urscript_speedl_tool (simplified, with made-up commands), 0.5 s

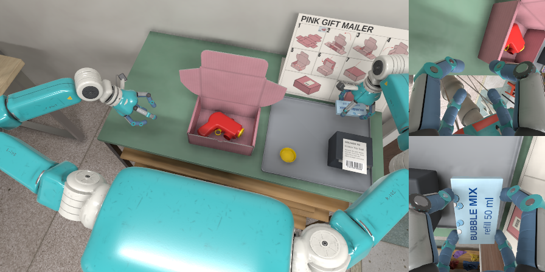R 504 790 495, -1 100 1, 81 0 59, 75, tips 0 -44 123, 44 0 123, 0 44 123, -45 0 123. L -201 737 449, 57 82 6, 50 -41 77, 47, tips 0 30 123, 30 0 124, 0 -30 123, -31 0 124. Base. Camera 1723, -2 90 44, 100 2 0

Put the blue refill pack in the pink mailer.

right: speedl(in_tool([0.059, -0.267, -0.039, 0.00, -0.01, 0.25]), a=5)
right: rq_move(134)
right: set_thumb([0.000, 0.000, 0.000])
right: set_index([0.000, 0.000, 0.000])
right: set_middle([0.000, 0.000, 0.000])
right: set_ring([0.000, 0.000, 0.000])
left: speedl(in_tool([0.000, 0.000, 0.000, 0.00, 0.00, 0.00]), a=5)
left: rq_move(160)
left: set_thumb([0.000, 0.000, 0.000])
left: set_index([0.000, 0.000, 0.000])
left: set_middle([0.000, 0.000, 0.000])
left: set_ring([0.000, 0.000, 0.000])
set_base([0.000, 0.000, 0.000])
